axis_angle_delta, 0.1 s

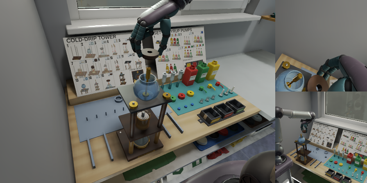R 449 15 1205, 1 3 -100, 18 98 3, 47, tips 15 14 124, 24 76 126, 6 76 126, -10 43 56, -22 41 51. Base. Camera 93 226 1383, 69 -36 -63, -41 -91 6

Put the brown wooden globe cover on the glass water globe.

position: -3.3 2.0 1.7; rotation: -0.04 0.47 0.88 1.1; gripper: 3.2; thumb: 0.1 1.5 -0.2; index: -0.1 -0.8 -0.1; middle: 0.0 -0.8 -0.3; ring: 0.0 0.0 0.0; little: 0.0 0.0 0.0
base: 0.0 0.0 0.0
